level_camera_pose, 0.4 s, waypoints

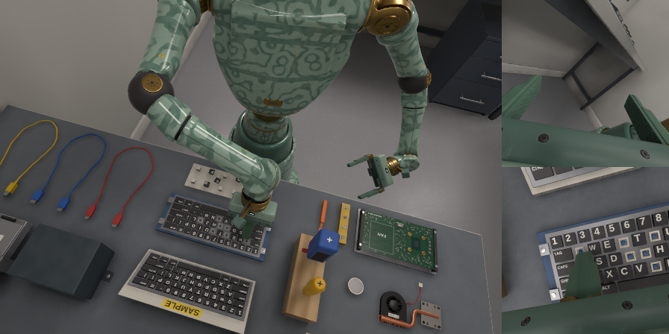R 41 775 233, -9 93 -36, -96 0 27, 0. L 435 911 472, -92 9 -39, -38 -51 77, 110. Base. Camera 1658, 6 87 49, 100 -7 0
R510694308491593464404500527000 L609728368408509461462449577110 B500500500

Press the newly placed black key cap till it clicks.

R511691310490593465404500527000
